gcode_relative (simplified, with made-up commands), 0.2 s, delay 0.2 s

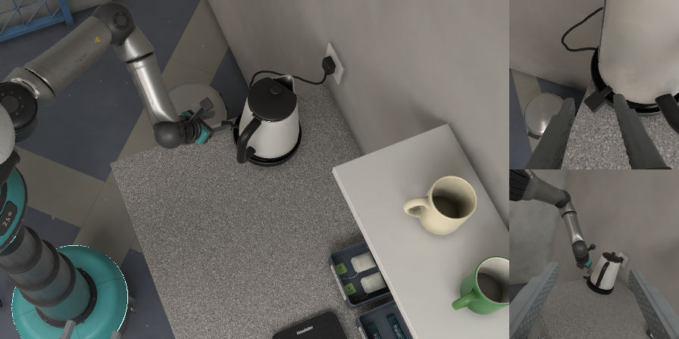R 353 -139 1356, -12 99 -8, 97 13 22, 80. L 326 479 1016, 24 63 -74, 93 -36 -1, 44. Camera 671 -238 2689, -12 35 -93, 92 38 3

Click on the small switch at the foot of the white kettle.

T2 G91 G1 X2.5 Y8.5 Z-12.9 A0.0 B0.0 C0.0 S1.2
